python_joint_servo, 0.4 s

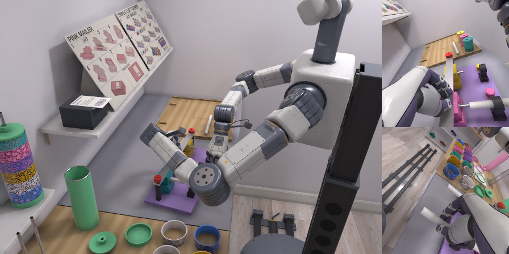R joints 63 14 -93 106 68 -51 -8, 327 130 82, -1 0 -100, -16 99 0, 9, tips 18 36 124, 22 60 126, 8 59 125, -10 43 56, -22 42 51. L joints 44 47 -51 89 104 -64 -39, 512 152 124, -23 -30 -93, -42 89 -18, 3, tips 15 -38 123, 24 -56 126, 6 -56 125, -10 -41 66, -21 -39 59. Torso joints 728. Base. Camera 4 1099 861, 37 -78 -50, -90 -43 1
right.servo_j([1.099, 0.251, -1.631, 1.857, 1.180, -0.893, -0.133])
right.gripper.move(0.009)
right.move_thumb(0.018, 0.036, 0.124)
right.move_index(0.022, 0.060, 0.126)
right.move_middle(0.008, 0.059, 0.125)
right.move_ring(-0.010, 0.043, 0.056)
right.move_little(-0.022, 0.042, 0.051)
left.servo_j([0.762, 0.813, -0.885, 1.556, 1.823, -1.109, -0.677])
left.gripper.move(0.003)
left.move_thumb(0.015, -0.038, 0.123)
left.move_index(0.024, -0.056, 0.126)
left.move_middle(0.006, -0.056, 0.125)
left.move_ring(-0.010, -0.041, 0.066)
left.move_little(-0.021, -0.039, 0.059)
torso.move(0.728)
base.move(0.000, 0.000, 0.000)

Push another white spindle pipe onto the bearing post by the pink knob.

right.servo_j([1.112, 0.245, -1.615, 1.788, 1.230, -0.885, -0.199])
right.gripper.move(0.000)
right.move_thumb(0.022, 0.080, 0.097)
right.move_index(0.020, 0.034, 0.113)
right.move_middle(0.005, 0.037, 0.112)
right.move_ring(-0.011, 0.043, 0.056)
right.move_little(-0.021, 0.041, 0.051)
left.servo_j([0.751, 0.796, -0.896, 1.517, 1.821, -1.113, -0.702])
left.gripper.move(0.018)
left.move_thumb(0.010, -0.023, 0.126)
left.move_middle(0.006, -0.057, 0.126)
torso.move(0.727)
